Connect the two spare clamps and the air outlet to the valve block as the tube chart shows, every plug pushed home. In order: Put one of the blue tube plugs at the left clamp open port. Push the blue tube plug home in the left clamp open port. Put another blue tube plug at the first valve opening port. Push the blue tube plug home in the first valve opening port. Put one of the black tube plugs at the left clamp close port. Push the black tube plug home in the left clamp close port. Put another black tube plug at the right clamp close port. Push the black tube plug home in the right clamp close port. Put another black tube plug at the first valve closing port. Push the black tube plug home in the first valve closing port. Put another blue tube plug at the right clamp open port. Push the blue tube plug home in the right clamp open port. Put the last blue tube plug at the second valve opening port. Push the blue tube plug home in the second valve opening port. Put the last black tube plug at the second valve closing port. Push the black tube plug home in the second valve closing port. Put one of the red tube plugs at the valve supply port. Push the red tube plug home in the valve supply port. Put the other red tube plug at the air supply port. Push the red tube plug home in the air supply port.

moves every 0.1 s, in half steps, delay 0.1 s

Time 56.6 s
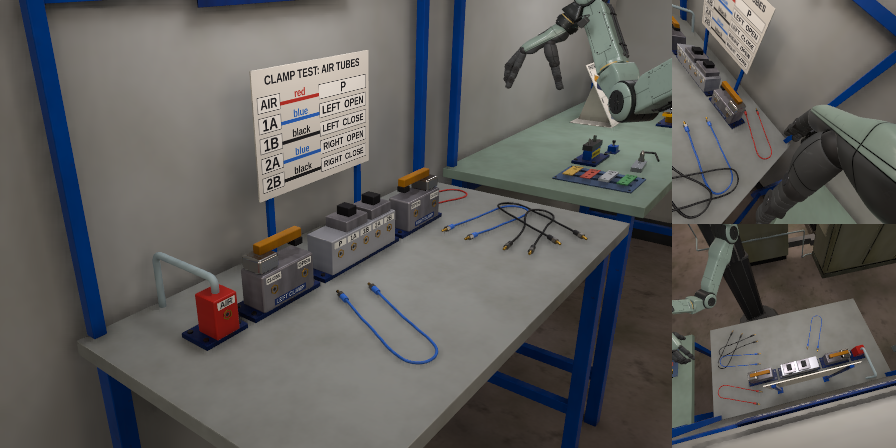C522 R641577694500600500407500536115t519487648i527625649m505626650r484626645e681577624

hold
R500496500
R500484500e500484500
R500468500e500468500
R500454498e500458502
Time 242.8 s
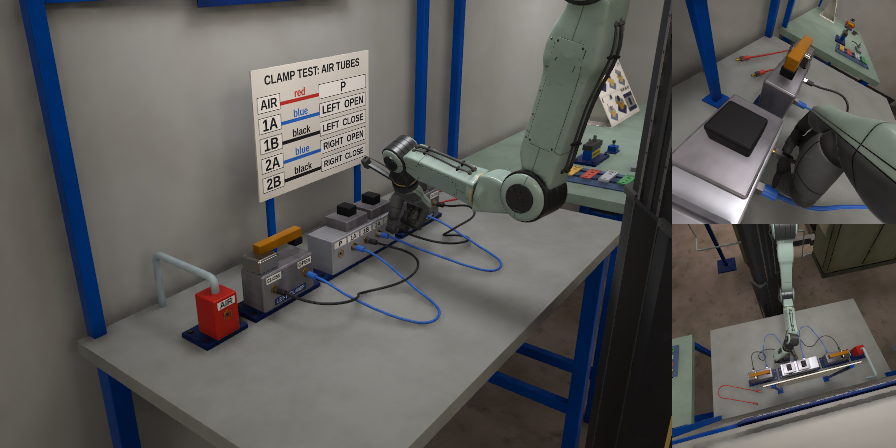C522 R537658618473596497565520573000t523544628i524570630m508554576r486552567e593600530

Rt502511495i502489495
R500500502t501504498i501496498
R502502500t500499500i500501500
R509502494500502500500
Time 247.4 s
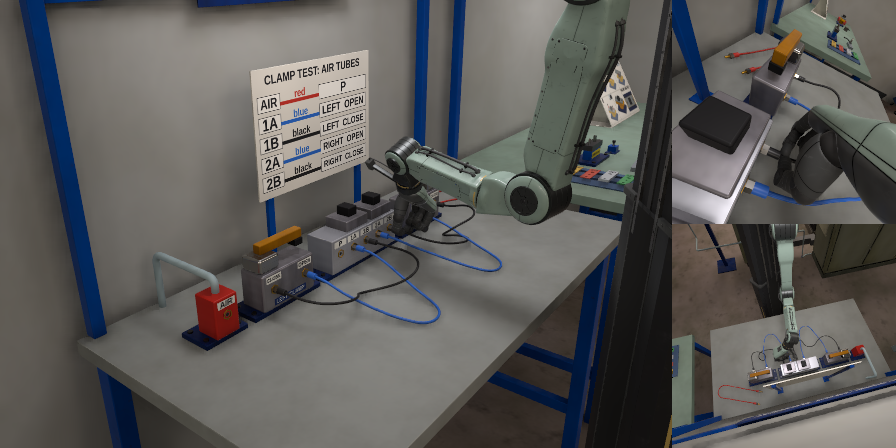C522 R541659616474597499569520570000t523547628i528564631m508554578r487551569e595601528

R502496500t499487501i495514500m500499509r500498509
R506486497t500488501i497512500m500500506
R506474497t500495500i499504500
R510458500502494500500t500499500r500500501
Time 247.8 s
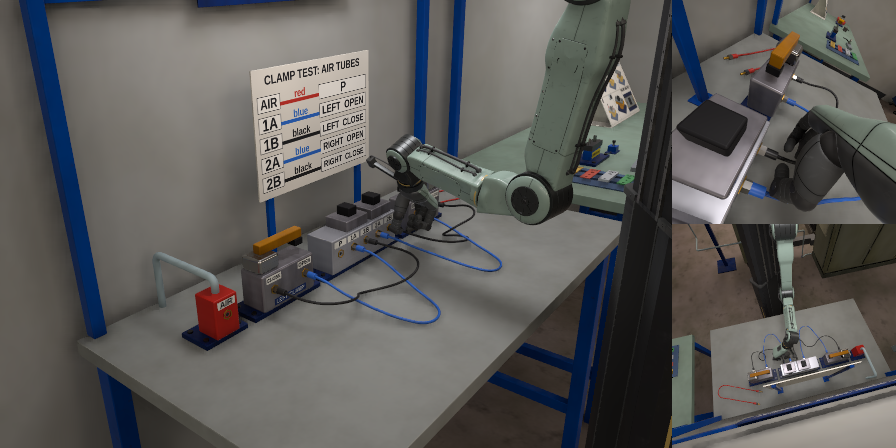C522 R541658616474597499569520570011t522535629i523578630m508552588r487548579e595601528

R519446507502488498500t500502500
R532438523503480495500i500499500
R545434537505474493500
R552436546507472493500
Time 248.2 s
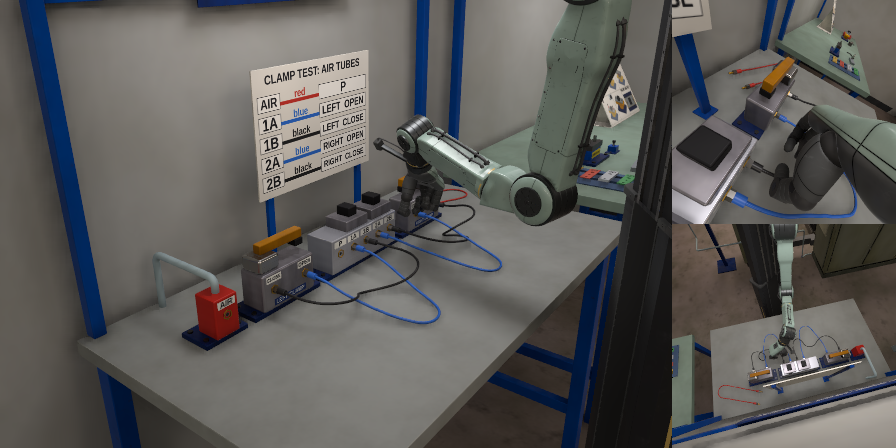C522 R547644619476597498561516578011t522535629i523578630m508553589r487548579e597601527

R555440552507472493500
R555440552507470495500
R554438554509470494500
R554438554509472494500
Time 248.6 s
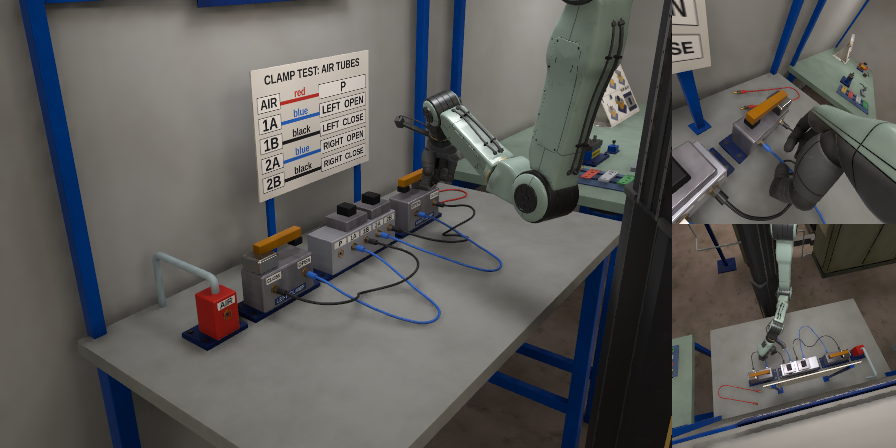C522 R559630631481598498542510590011t522535629i523578630m508553589r487548580e598601529

R553442550509472494500
R548448545510474496500
R543454539508478497500
R535464531506484497500
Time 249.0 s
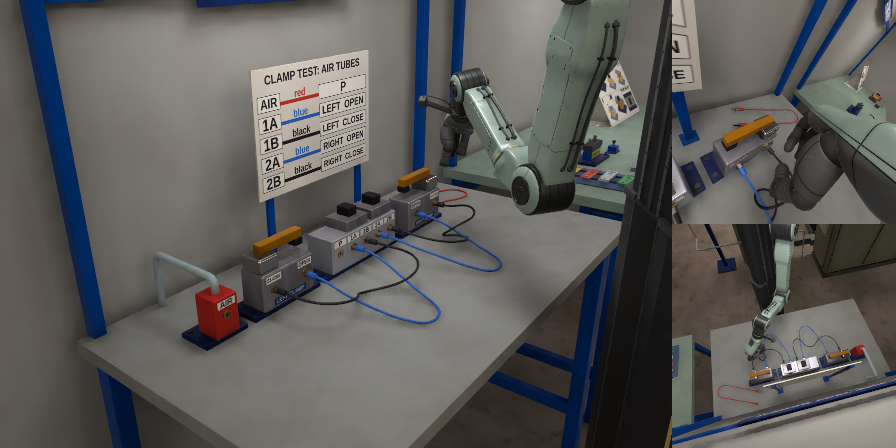C522 R571618641484599501522503597011t522535629i523578630m508553589r487548580e599600536

R524470524504488499500
R512484514502492500500
R505494505502498500500
R500500498
